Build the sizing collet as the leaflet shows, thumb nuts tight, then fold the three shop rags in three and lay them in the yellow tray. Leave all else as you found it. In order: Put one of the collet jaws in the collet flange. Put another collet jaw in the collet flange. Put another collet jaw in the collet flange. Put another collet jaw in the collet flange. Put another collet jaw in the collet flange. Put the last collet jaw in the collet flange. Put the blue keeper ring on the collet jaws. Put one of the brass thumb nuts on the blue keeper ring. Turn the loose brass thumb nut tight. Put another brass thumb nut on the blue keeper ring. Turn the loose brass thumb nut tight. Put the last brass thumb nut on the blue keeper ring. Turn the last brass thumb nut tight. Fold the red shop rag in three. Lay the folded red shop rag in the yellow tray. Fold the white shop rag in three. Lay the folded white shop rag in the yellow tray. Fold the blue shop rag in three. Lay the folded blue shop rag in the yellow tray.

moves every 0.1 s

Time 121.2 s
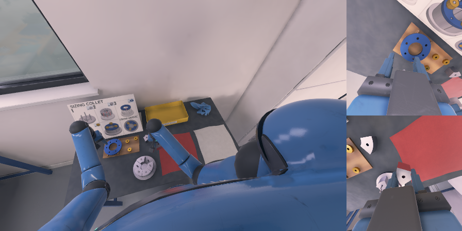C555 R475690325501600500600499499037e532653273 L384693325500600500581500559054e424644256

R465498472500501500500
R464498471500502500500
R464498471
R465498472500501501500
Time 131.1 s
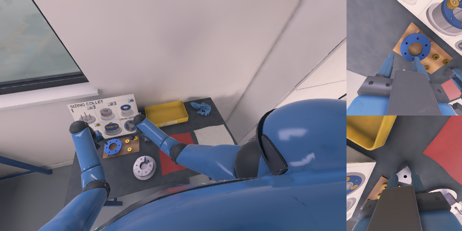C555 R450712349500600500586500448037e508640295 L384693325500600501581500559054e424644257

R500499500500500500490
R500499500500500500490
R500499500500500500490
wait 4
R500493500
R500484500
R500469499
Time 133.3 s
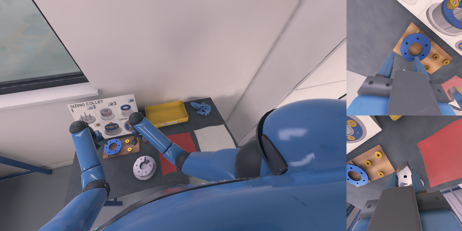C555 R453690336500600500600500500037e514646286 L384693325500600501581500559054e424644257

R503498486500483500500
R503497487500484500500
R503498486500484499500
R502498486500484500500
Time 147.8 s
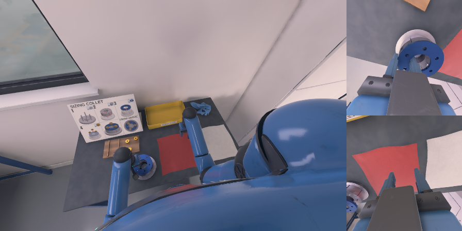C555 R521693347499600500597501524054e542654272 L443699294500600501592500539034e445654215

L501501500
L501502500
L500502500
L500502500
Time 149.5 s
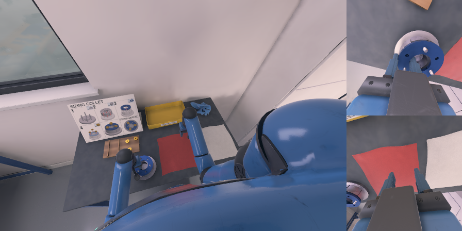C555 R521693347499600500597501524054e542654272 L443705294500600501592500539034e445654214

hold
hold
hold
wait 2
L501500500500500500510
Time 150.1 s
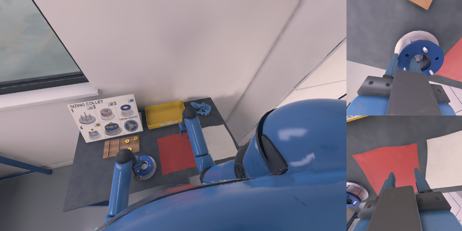C555 R521693347499600500597501524054e542654272 L443705294500600501592500539034e445654214

hold
hold
hold
hold
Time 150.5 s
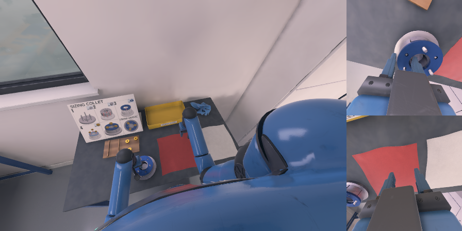C555 R521693347499600500597501524054e542654272 L443705294500600501592500539044e445654214

hold
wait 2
L500499500
L500494500
L500487501
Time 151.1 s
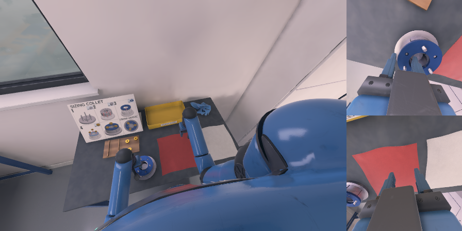C555 R521693347499600500597501524054e542654272 L443703294500600501592500539044e445654214

L497479506
L492474513
L486483523499499500500
L481496532
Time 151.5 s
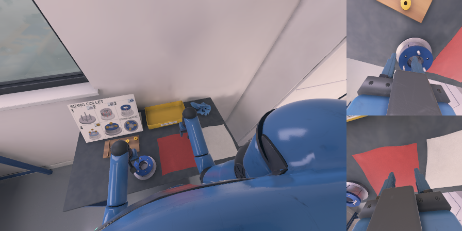C555 R521693347499600500597501524054e542654272 L438695302500600500592500539044e445654223

L479503536499499500500
L479504536500499500500
L479505535500499501500
L480507534500499501500
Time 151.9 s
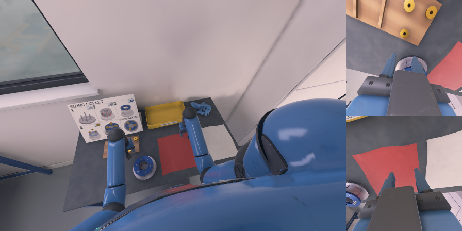C555 R521693347499600500597501524054e542654272 L430697316500600499591500541044e442652238

L483516529
L485526522
L490525514
L494516507
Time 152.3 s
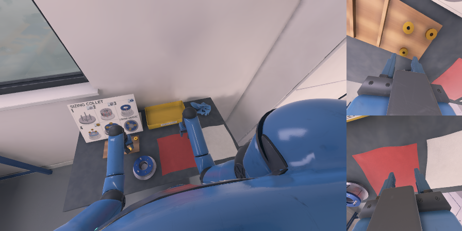C555 R521693347499600500597501524054e542654272 L423707327500600499591500541044e439650249

L498507503
L500502500
hold
hold
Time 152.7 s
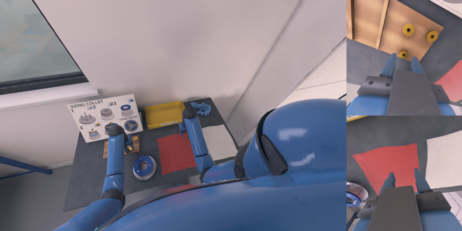C555 R521693347499600500597501524054e542654272 L423709327500600500591501541044e439649249

L500500500
hold
hold
L499501500
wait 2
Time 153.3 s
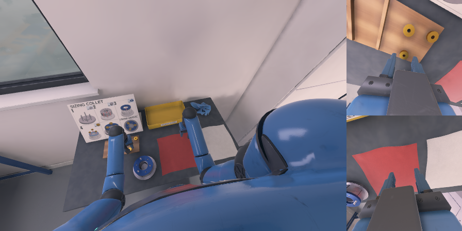C555 R521693347499600500597501524054e542654272 L423709327500600500591501541044e439649249

hold
L500500499500498500500
L500503499500494500500
L500505500500492499500
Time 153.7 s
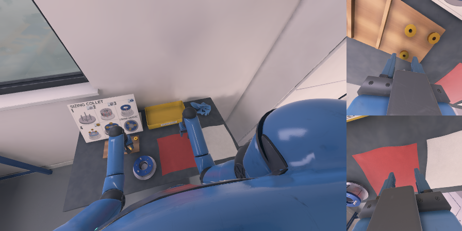C555 R521693347499600500597501524054e542654272 L423710327500600500589501545044e439649249

L500505500501492499500
L500505500501493500500
L501506500500494500500
L501505500500496500500
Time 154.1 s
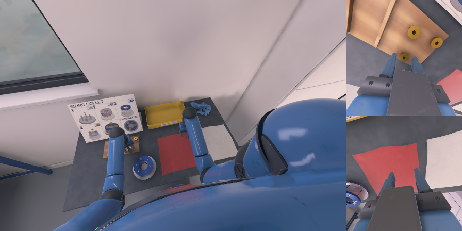C555 R521693347499600500597501524054e542654272 L423712327500600500584500555044e439649249

L500505500500498500500
L500506499
L500505500
L500505500
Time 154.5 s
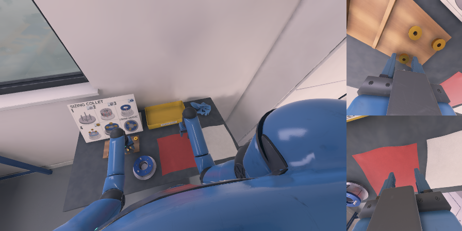C555 R521693347499600500597501524054e542654272 L423715327500600500583500556044e439649249

L500503500
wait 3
L500500500500500500460
L500500500500500500460
L500500500500500500460
hold
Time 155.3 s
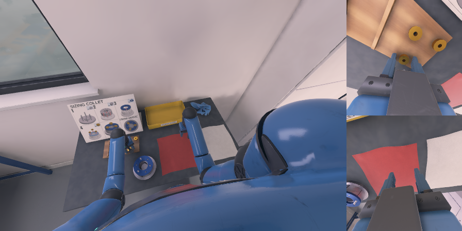C555 R521693347499600500597501524054e542654272 L423716327500600500583500556043e439649249

hold
L500499500500500500472
hold
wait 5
L500494499
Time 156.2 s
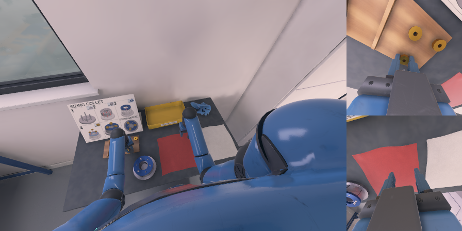C555 R521693347499600500597501524054e542654272 L423716327500600500583500556025e439649249

L501487499
L502476498
L504466497
L507464494
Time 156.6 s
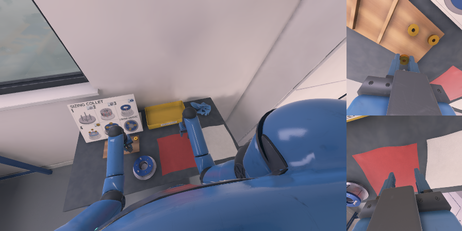C555 R521693347499600500597501524054e542654272 L424705327500600500583499556025e439650248

L512466491
L519474486500502500500
L524482481500505500500
L528489477499506500500
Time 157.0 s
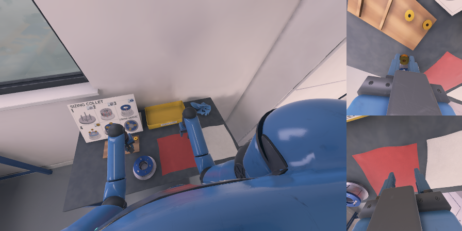C555 R521693347499600500597501524054e542654272 L431693321500600501585500553025e442651243

L530493476499505500500
L530495477500505500500
L528496478500505500500
L521497483
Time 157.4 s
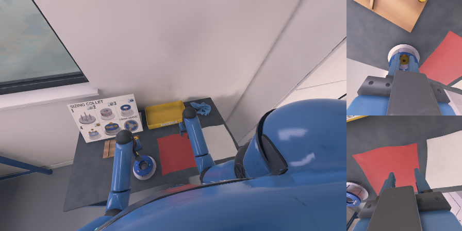C555 R521693347499600500597501524054e542654272 L444691310499600500589500546025e445653233

L512498490500502499500
L505499496
hold
hold
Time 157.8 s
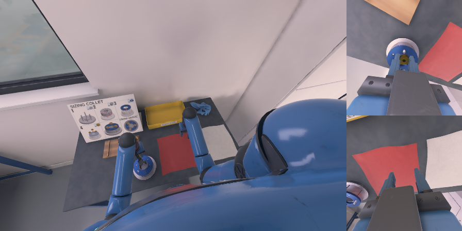C555 R521693347499600500597501524054e542654272 L448690308500600500590500544025e445654231

hold
hold
L501501499
L501503499
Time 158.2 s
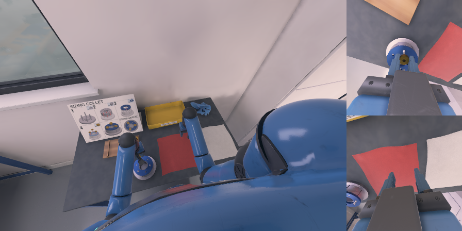C555 R521693347499600500597501524054e542654272 L448691308500600500590500544025e445654231

L500504500
L500504500
L500504500
L500504500
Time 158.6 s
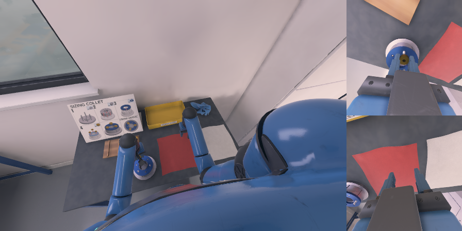C555 R521693347499600500597501524054e542654272 L448693308500600500590500544025e445654230

L500504500
L500504500
L500504499
L500504499
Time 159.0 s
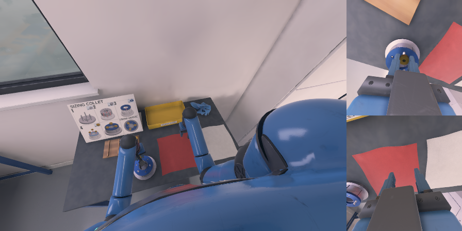C555 R521693347499600500597501524054e542654272 L448695308500600500590500544025e445654230

L500504500
L500503500499500501500
L500503500
L500504500500500500500
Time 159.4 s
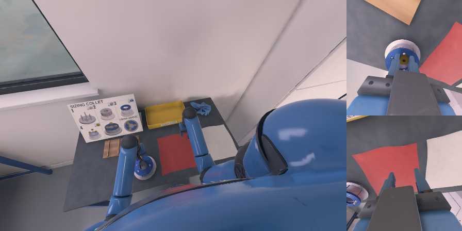C555 R521693347499600500597501524054e542654272 L448697308499600499590501544025e445654230

L500504500
L500504500
L500504500
L500504499
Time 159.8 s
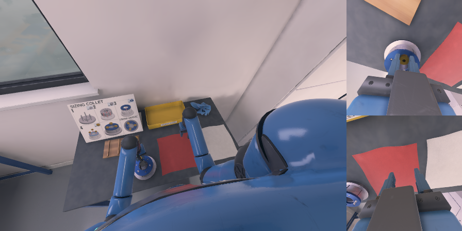C555 R521693347499600500597501524054e542654272 L448699308500600500590500544025e445654229

L500503499
L500503500
L500504500
L500504500
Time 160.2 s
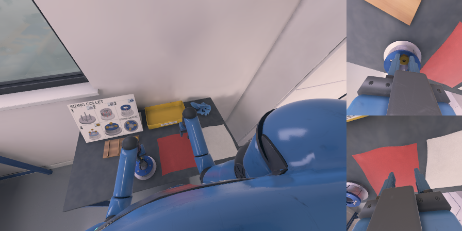C555 R521693347499600500597501524054e542654272 L448700308500600500590500544025e445654229

L500504500
L500500500
hold
hold
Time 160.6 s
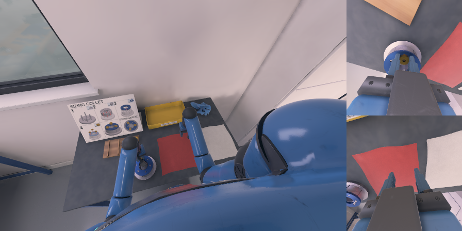C555 R521693347499600500597501524054e542654272 L448700308500600500590500544025e445654229

hold
hold
hold
L500500500500500500506
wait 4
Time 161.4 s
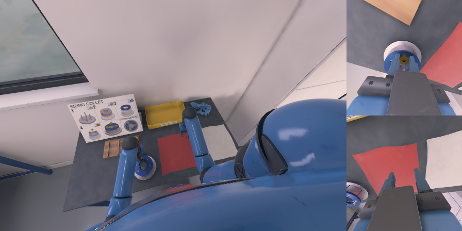C555 R521693347499600500597501524054e542654272 L448700308500600500590500544025e445654229

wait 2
L500500500500501500500
L500500500500507500500
L500500500500513500500
L500500500500515500500
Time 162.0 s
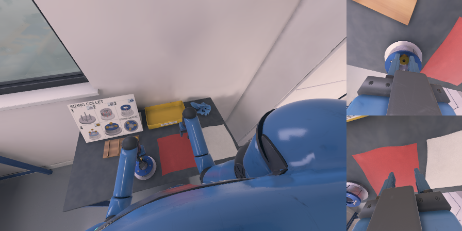C555 R521693347499600500597501524054e542654272 L448700308500600500594500535025e445654229

L500500500500515500500
L501500500500515500500
L501500500500515500500
L500500500500515500500
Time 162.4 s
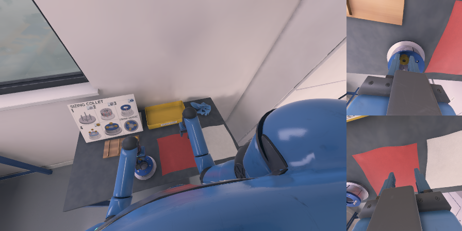C555 R521693347499600500597501524054e542654272 L448701308500600500599500512025e445654229

L500500500500515500500
L500500500500515500500
L500500500500515500500
L500500500500514500500
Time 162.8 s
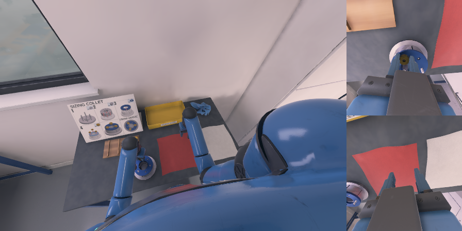C555 R521693347499600500597501524054e542654272 L448701308500600500600500492025e445654229

L500500500500514500500
L500500500500515500500
L501500500500515500500
L501500500500515500500
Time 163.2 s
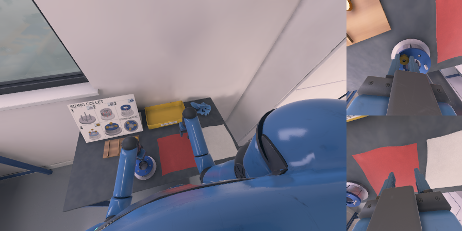C555 R521693347499600500597501524054e542654272 L448701308500600500594500467025e445654229

L500500500500515500500
L500500500500515500500
L500500500500513500500
L500500500500508500500
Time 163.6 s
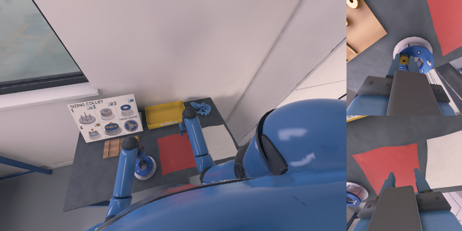C555 R521693347499600500597501524054e542654272 L448701308500600500586500448025e445654229

hold
hold
L500500500500503500500
L500500500500517500500
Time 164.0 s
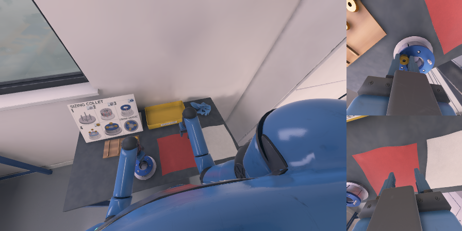C555 R521693347499600500597501524054e542654272 L448701308500600500582500443025e445654229

L500500500500530500500
L500500500500535500500
L500500500500536500500
L500500500500536500500
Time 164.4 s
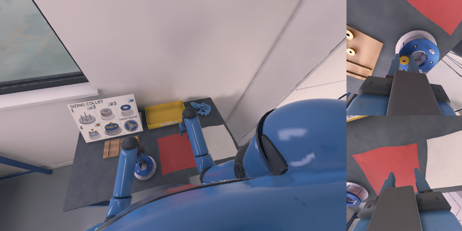C555 R521693347499600500597501524054e542654272 L448701308500600500544500410025e445654229

L500500500500536500500
L500500500500536500500
L500500500500536500500
L500500500500536500500
